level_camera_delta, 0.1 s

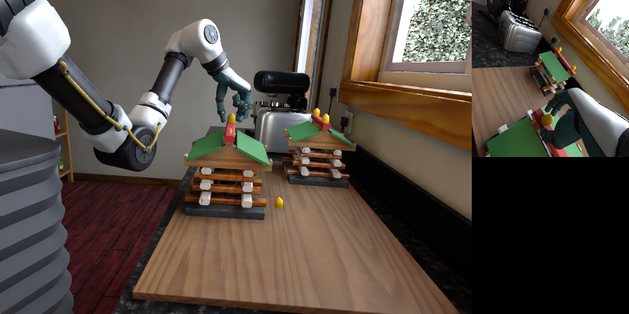R -3 135 851, 0 100 2, 87 -1 50, 31, tips 15 24 124, 24 70 126, 6 70 125, -10 40 63, -22 40 57. Base. Camera 366, 2 28 96, 100 -6 0

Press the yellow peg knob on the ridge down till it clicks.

R500497500t500500500i500500500m500500500r500500502l500500502 B500500500
